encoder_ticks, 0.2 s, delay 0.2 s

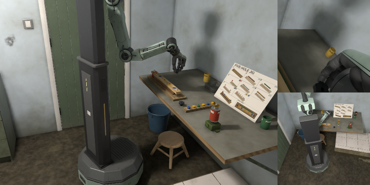R joints 55 7 108 33 -93 -51, 444 -306 206, 2 1 -100, 100 8 2, 31, tips 19 29 149, 31 79 150, 8 79 149, -13 52 67. Torso joints 828. Base. Camera -940 -1469 854, 59 69 -43, 77 -64 2
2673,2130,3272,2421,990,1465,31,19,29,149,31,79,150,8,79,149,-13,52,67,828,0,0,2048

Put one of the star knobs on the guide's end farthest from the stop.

2670,2129,3274,2419,991,1467,16,21,51,143,29,66,146,7,70,146,-13,52,67,828,0,0,1975
